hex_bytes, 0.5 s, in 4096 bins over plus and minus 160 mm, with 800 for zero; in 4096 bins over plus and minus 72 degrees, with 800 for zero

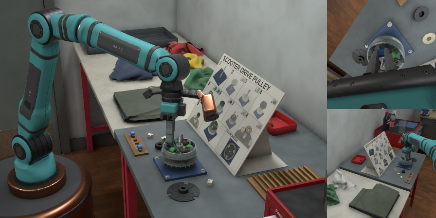R 15 682 1263, -5 98 -19, 21 20 96, 15. Base. Camera 786, 0 42 91, 100 1 0

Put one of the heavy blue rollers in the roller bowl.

80682A867800800800FFF800800800
